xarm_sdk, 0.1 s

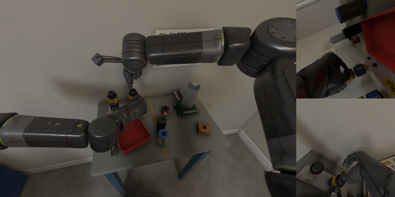R 565 -38 972, 3 2 -100, 100 -3 3, 18, tips 16 35 123, 24 68 125, 6 68 125, -10 40 66, -21 39 59. L 504 -47 928, 95 -1 -32, 1 100 0, 4, tips 16 -34 124, 16 -61 126, 7 -45 62, -10 -43 56, -22 -42 51. Base. Head -12 38. Camera 144 -16 1304, 69 -17 -71, -21 -98 3
right.set_servo_cartesian([564.9, -37.6, 972.5, 178.5, -1.1, 88.4])
right.set_gripper_position(160)
right.move_thumb(15.8, 34.7, 123.1)
right.move_index(24.0, 67.6, 125.4)
right.move_middle(5.9, 68.0, 125.1)
right.move_ring(-9.7, 40.4, 66.4)
right.move_little(-21.0, 39.1, 59.1)
left.set_servo_cartesian([504.2, -47.1, 927.6, -179.5, 71.6, 179.8])
left.set_gripper_position(33)
left.move_thumb(15.7, -34.3, 123.9)
left.move_index(15.6, -60.9, 125.7)
left.move_middle(6.8, -45.2, 62.3)
left.move_ring(-10.4, -43.3, 55.5)
left.move_little(-22.2, -41.7, 50.6)
base.move(0.0, 0.0, 0.0)
head.move(-12.4, 38.0)

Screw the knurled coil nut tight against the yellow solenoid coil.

right.set_servo_cartesian([552.9, -41.8, 983.1, 179.1, -0.6, 89.6])
right.set_gripper_position(578)
right.move_thumb(-1.4, -7.7, 121.0)
right.move_index(24.0, 72.6, 125.4)
right.move_middle(5.9, 72.5, 125.1)
right.move_ring(-9.7, 40.2, 65.8)
right.move_little(-21.4, 39.2, 58.9)
left.set_servo_cartesian([500.2, -48.2, 929.6, -179.7, 71.7, 179.6])
left.set_gripper_position(0)
left.move_thumb(17.0, -47.2, 119.7)
left.move_index(17.7, -46.0, 120.5)
left.move_middle(6.8, -45.3, 62.3)
left.move_ring(-10.7, -43.5, 55.4)
left.move_little(-21.7, -41.7, 50.5)
base.move(-0.5, -0.1, -0.1)
